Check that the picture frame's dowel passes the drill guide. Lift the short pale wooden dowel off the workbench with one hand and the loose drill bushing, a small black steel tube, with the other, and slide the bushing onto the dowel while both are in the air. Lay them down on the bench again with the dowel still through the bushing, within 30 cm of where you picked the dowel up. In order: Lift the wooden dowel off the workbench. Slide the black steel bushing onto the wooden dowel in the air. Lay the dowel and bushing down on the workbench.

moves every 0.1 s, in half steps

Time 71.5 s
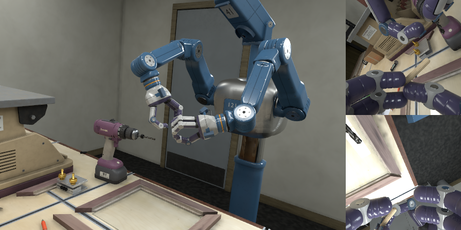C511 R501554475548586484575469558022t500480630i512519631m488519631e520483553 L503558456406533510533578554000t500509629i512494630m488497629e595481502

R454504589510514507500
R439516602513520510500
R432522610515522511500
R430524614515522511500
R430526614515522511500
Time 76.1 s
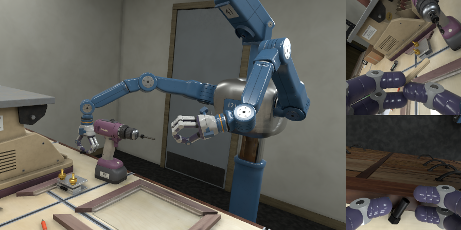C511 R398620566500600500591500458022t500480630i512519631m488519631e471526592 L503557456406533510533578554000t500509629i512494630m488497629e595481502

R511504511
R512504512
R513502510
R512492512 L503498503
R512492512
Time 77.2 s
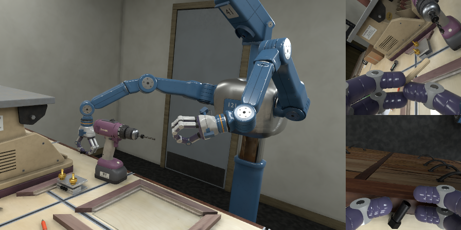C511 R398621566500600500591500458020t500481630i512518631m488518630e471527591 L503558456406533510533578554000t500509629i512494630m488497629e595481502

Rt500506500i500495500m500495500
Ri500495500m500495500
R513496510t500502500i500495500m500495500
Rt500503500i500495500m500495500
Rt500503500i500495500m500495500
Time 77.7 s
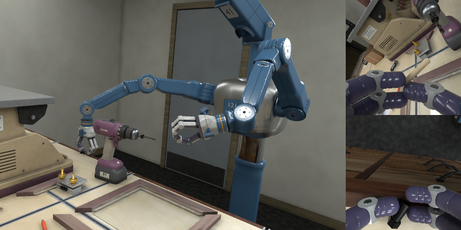C511 R398621566500600500591500458006t500487629i512510631m488510630e471527591 L503558456406533510533578554000t500509629i512494630m488497629e595481502

R511496511t500504500i500495500m500495500
Rt500500499i500499499m500500499
Rt500501498i500499498m500499498
Rt500503497i500499498m500497498
hold
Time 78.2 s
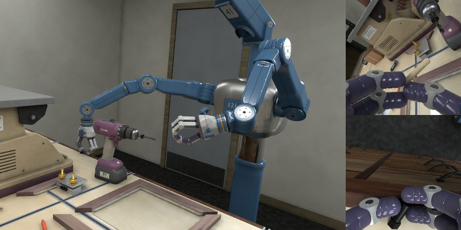C511 R398621566500600500591500458002t500489628i512506630m488509630e471527591 L503558456406533510533578554000t500509629i512494630m488497629e595481502

Rt500504499i500498499m500496499
Rt500501500i500499500m500497500
hold
R512496512
hold
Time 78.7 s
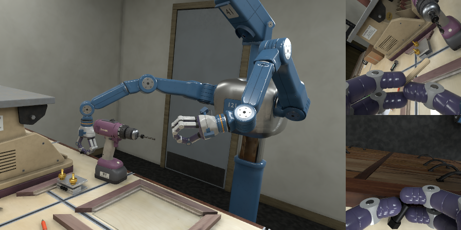C511 R398621566500600500591500458001t500489628i512505629m488509630e471527591 L503558456406533510533578554000t500509629i512494630m488497629e595481502

hold
R512490512
R512482512
R511474511
R511470511t500502499m500496498
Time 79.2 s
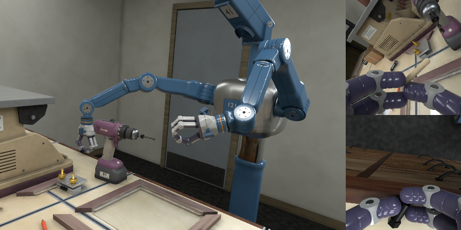C511 R398619566500600500591500458001t500489629i512505629m488509631e471525592 L503558456406533510533578554000t500509629i512494630m488497629e595481502

R512464512
R512458512
R511448511
R516440509
R544430499500496496500
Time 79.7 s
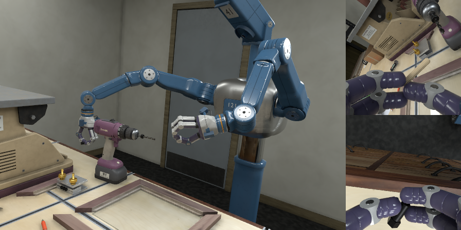C511 R399607565500600500591500458000t500489629i512505629m488508630e472518595 L503558456406533510533578554000t500509629i512494630m488497629e595481502

R575424486497488492500
R599426477498484490500
R612432472497482488500
R615440470495480485500
R617444469495480485500
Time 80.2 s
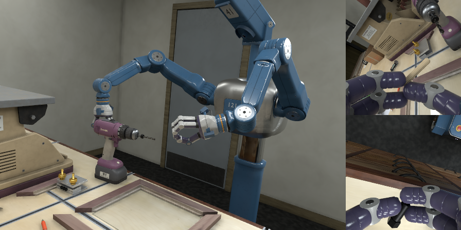C511 R425590555509600496596490475000t500489629i512505629m488508630e478498608 L503558456406533510533578554000t500509629i512494630m488497629e595481502

R615444469495480487500
R617444469493480486500
R618442468494480484500
R615444464493480486500
R611450454491478485500
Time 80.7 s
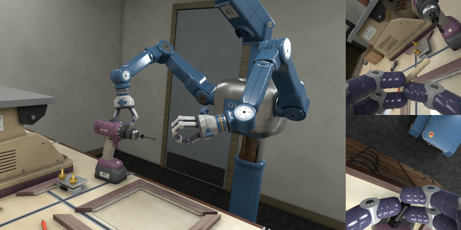C511 R454575544520598493598480495000t500489629i512505629m488508630e487485613 L503558456406533510533578553000t500509629i512494630m488497629e595481502

R605454442491478485500
R597462426489478485500
R592468411488478486500
R586474400487478486500
R581476397486480487500
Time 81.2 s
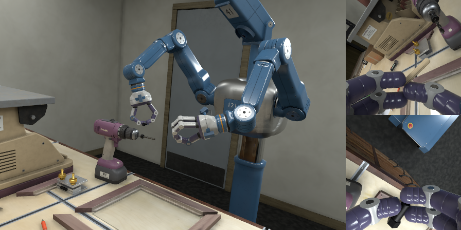C511 R478566521532594490594470517000t500489629i512505629m488508630e502472593 L503558455406533510533578554000t500509629i512494630m488497629e595481502

R579478395484480487500
R581478395484478487500
R581478395484478487500
R581478395484480487500
R576482398483482489500
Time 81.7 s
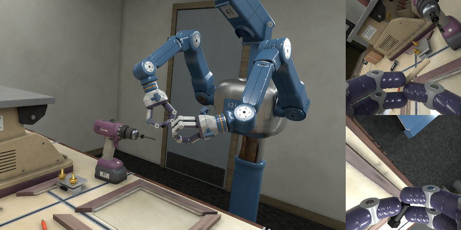C511 R498561494543589487586464537000t500489629i512505629m488508630e518472568 L503558455406533510533578554000t500509629i512494630m488497629e595481502

R567486404485484489500t500502500m500496497
R549492416489488491500
R531498433492492494500
R516502457
R510504476
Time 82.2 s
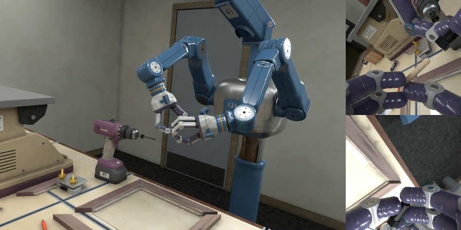C511 R507560476548587485581463546000t500489629i512505629m488508630e524480553 L503558455406533510533578554000t500509629i512494630m488497629e595481502

hold
hold
R505498504498500499500
hold
R504498502498500499500 L502498505
hold
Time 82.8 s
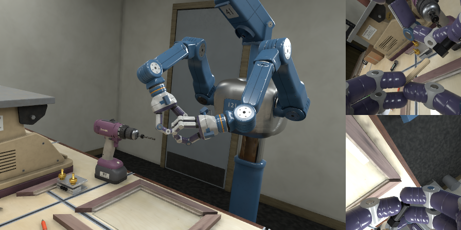C511 R507560475548586484581463546000t500489629i512505629m488508630e523481552 L503558456406533510533578554000t500509629i512494630m488497629e595481502

R504498502496496500500
R500498500492490503500
R499496497490490502500
R500496496
R502496494497498501500
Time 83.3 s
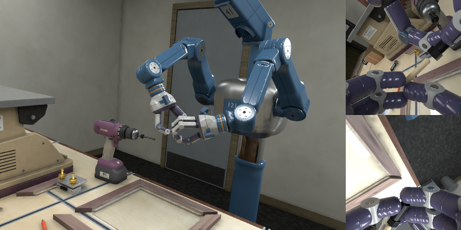C511 R506560473548586482578467553000t500489629i512505629m488508630e523481552 L503558456406533510533578554000t500509629i512494630m488497629e595481502

R502498494
R504498495
R505496493
R503496493
R503496493
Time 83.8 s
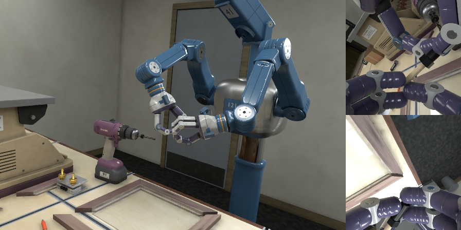C511 R506560470548586482578467553000t500489629i512505629m488508630e522483550 L503558456406533510533578554000t500509629i512494630m488497629e595481502

R503496493
R503496493
R505498493
R504498495
R504496495
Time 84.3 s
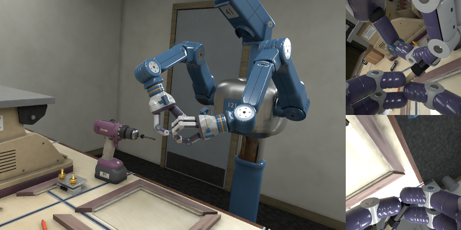C511 R505559467548586482578467553000t500489629i512505629m488508630e522486548 L503558456406533510533578554000t500509629i512494630m488497629e595481502

R504496495
R504498495
hold
hold
R506498507501500498500
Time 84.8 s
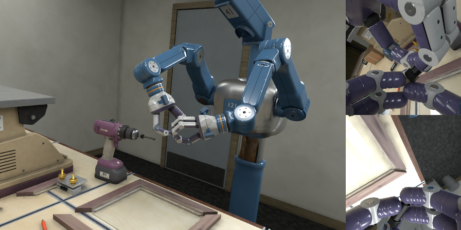C511 R505559465548586482578468553000t500489629i512505629m488508630e521488547 L503558455406533510533578554000t500509629i512494630m488497629e595481502

hold
Lt500498500i500505497
L503498503t500499500i500503498m500499500
hold
hold
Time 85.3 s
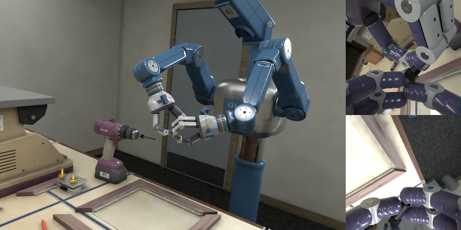C511 R505559465548586482578467553000t500489629i512505629m488508630e521488547 L503558455406533510533578554000t500509629i512494631m488497629e595481502

hold
L501498507
hold
Li500502499
Lt500501500i500501500
Lt500502500i500498500m500498500
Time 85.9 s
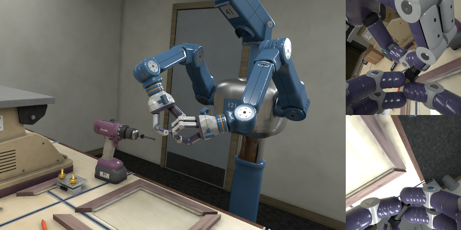C511 R505559465548586482578467553000t500489629i512505629m488508630e521488547 L503558455406533510533578554000t500509630i512494631m488496629e595481502

Lt500504500i500495500m500495500
R507504509 Lt500509500i500490500m500490501
Lt500510500m500491501
Lt500509501i500495500m500493501
Lt500504500
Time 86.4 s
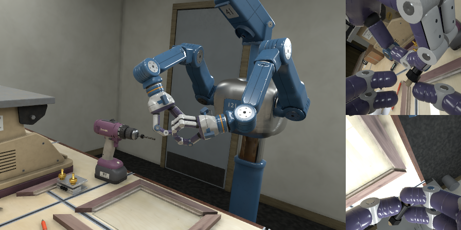C511 R505559465548586482578467553000t500489629i512505629m488508630e521488547 L503558455406533510533578554016t500519630i512485631m488486630e595481502

Lt500498500
R508500508
L503500503t500497500
L502502496
L501508494
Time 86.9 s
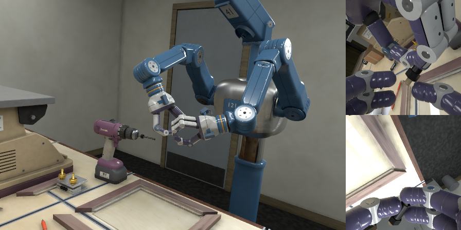C511 R505559465548586482578467553000t500489629i512505629m488508630e521488547 L503558455406533510533578554015t500517629i512485631m488485631e596482501

L502512496
L502514501
L501510507
L503504512
L503500514
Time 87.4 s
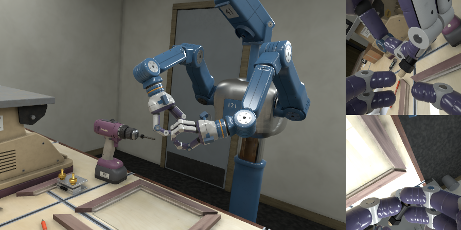C511 R505559465548586482578467553000t500489629i512505629m488508630e521488547 L503561454406533510533578554015t500517629i512485631m488485631e595484499

L503498514
hold
L502498510
hold
L501498503
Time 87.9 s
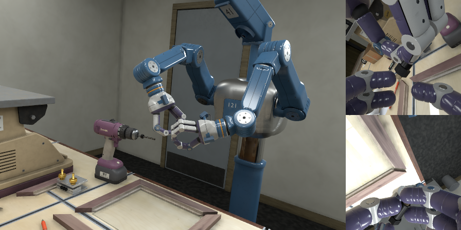C511 R505559465548586482578467553000t500489629i512505629m488508630e521488547 L503561455406533510533578554015t500517629i512485631m488485631e594483500

L501496494
L506494485
L517490481
L519490486
L512492497
